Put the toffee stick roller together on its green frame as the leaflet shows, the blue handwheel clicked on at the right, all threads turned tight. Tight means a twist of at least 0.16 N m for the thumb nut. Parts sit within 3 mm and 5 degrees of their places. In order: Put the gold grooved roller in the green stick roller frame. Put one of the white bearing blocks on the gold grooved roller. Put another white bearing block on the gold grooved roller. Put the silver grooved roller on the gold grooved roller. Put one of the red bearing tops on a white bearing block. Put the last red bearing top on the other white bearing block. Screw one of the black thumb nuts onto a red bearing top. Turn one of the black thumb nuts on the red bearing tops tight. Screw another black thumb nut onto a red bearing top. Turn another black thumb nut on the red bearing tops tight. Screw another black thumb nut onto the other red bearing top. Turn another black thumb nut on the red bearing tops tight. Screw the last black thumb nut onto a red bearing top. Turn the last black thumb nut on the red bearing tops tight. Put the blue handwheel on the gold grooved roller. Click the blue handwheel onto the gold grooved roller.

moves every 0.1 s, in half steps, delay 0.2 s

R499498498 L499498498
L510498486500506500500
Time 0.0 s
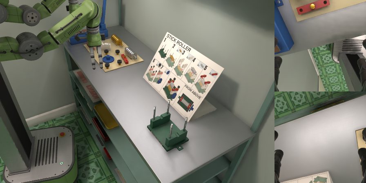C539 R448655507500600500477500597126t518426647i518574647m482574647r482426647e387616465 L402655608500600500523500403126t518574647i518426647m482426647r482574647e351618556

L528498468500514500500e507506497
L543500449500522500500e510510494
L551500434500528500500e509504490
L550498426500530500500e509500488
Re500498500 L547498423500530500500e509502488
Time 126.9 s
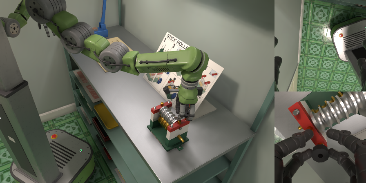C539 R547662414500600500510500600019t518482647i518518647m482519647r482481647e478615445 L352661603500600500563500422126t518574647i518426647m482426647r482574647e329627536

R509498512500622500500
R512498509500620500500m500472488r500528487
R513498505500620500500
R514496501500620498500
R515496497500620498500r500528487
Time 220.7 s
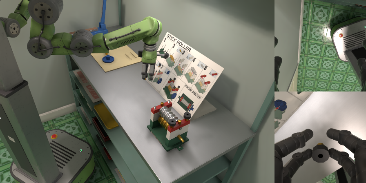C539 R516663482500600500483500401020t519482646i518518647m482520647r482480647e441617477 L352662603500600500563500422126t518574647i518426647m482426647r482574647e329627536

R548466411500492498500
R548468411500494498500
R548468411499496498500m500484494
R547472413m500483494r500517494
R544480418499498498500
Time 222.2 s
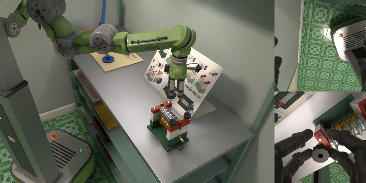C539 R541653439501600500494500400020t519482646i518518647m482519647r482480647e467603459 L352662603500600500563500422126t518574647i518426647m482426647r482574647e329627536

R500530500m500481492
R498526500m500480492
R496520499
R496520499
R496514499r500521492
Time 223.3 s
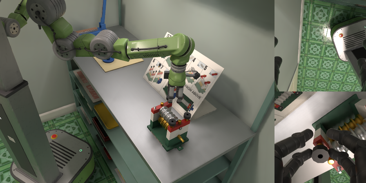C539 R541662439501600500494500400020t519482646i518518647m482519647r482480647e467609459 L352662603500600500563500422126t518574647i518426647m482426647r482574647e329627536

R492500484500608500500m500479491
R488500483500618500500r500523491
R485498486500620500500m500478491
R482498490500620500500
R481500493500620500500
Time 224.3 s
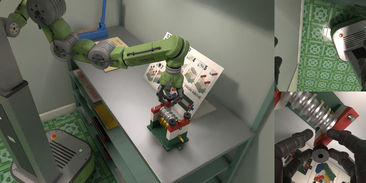C539 R535662435500600500407500537020t519482646i518518647m482519647r482481647e464620458 L352662603500600500563500422126t518574647i518426647m482426647r482574647e329627536

R489498514502618500500r500524490e492496508
R492498517502620500500m500476491e496498507
R496498518500620500500r500525490e498500510
R500498516500618500500m500476490e500500508
R502498517500618500500e504500507
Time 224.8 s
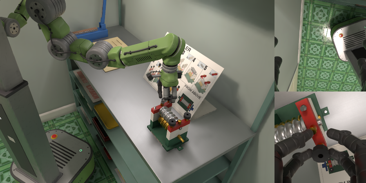C539 R532662439500600500492500600020t519482646i518518647m482520647r482481647e461621460 L352661603500600500563500422126t518574647i518426647m482426647r482574647e329626536

R507498516500620500500m500475490e507500506
R509498512500618500500r500525489e511500505
R512498509500618498500e512498501
R515498506500618498500r500526489e513496499
R516496502500620498500m500475490
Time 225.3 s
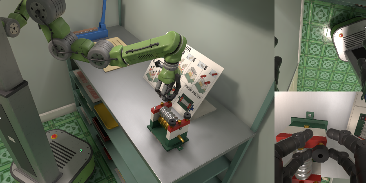C539 R534662443500600499585501553020t519482646i518518647m482519647r482481647e463622462 L352662603500600500563500422126t518574647i518426647m482426647r482574647e329626536

R515496497500620498500e517502496
R516498493500618498500
R512498491500618498500m500474489r500527488
R511496488500618498500
R507496489500592500500
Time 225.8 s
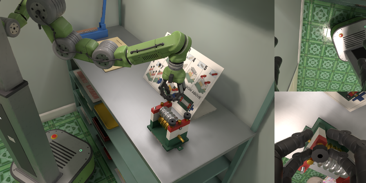C539 R539662443500600500585500447020t519482646i518518647m482519647r482480647e467622461 L352662603500600500563500422126t518574647i518426647m482426647r482574647e329626536

R501496494500546500500
hold
Rr500528487
hold
Rt500490500i500510500m500512500r500489500
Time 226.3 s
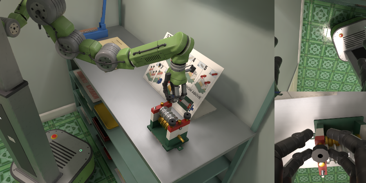C539 R540662442500600500546500411020t519482646i518518647m482519647r482480647e470624460 L352661603500600500563500422126t518574647i518426647m482426647r482574647e329626536

Rr500488500
Rm500511499r500488500
Rm500508500r500491500
Rm500501500r500499500
Rm500498500r500503500
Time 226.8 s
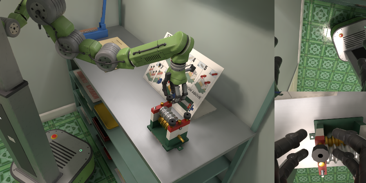C539 R541661442500600500547500412039t519472647i518527647m482529647r482470647e470624460 L352662603500600500563500422126t518574647i518426647m482426647r482574647e329626536

hold
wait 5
R496498499
hold
R496498499
hold
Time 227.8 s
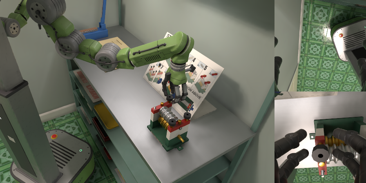C539 R540662442500600500547500412040t519472647i518528647m482528647r482472647e470624460 L352662603500600500563500422126t518574647i518426647m482426647r482574647e329626536

hold
R492498506500452500500
R487498511500404500500
R483498510500384500500
R480496508500382500500
R479498503500384500500
R480498499502384500500
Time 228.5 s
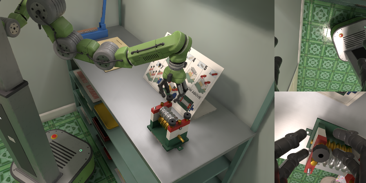C539 R539662444500600500587500450040t519472647i518528647m482528647r482472647e467623461 L352662603500600500563500422126t518574647i518426647m482426647r482574647e329626536

R481498495500384500500
R483498492500382500500
R484498490500384502500
R485498486500384502500
R488498483500384500500
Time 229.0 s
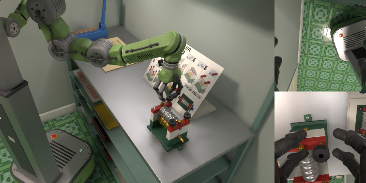C539 R534662443501600500584500554040t519472646i518528647m482528647r482472647e462620462 L352662603500600500563500422126t518574647i518426647m482426647r482574647e329626536

R494498482500384500500
R496498483500384500500
R500498482500382500500
R504498482500382500500
R506498485500384500500
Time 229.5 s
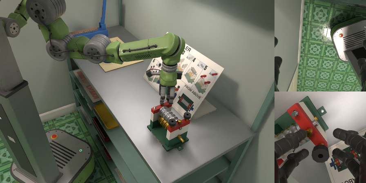C539 R532662439500600500492500600040t519472646i518528647m482528647r482472647e459614460 L352662603500600500563500422126t518574647i518426647m482426647r482574647e329626536

R509496488500384498500
R513496489500384498500e512494495
R514498493499384498500e515506495 Le500498500
R515498497499384498500e515502497
R516496502500384500500e515496499 Le500496500
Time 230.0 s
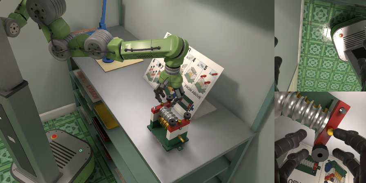C539 R535662436500600501408499539040t519472646i518528647m482528647r482472647e462609458 L352662603500600500563500422126t518574647i518426647m482426647r482574647e329627536

R513498505500382500500e515500499
R513498507500382498500e510496502
R510498511500384498500e509498504
R507498514500384500500e507504506 Le500498500
R505498515500392500500e504500507
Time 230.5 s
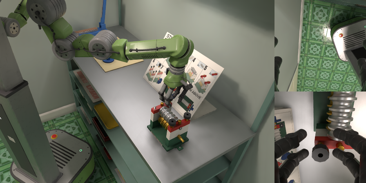C539 R539662436500600500423500436040t519472646i518528647m482528647r482472647e466608458 L352662603500600500563500422126t518574647i518426647m482426647r482574647e329626535

R502496509500432498500e501496504
R498498501500474498500e498500501
hold
hold
R496498499500502500500t500503500i500497500m500497500r500504500
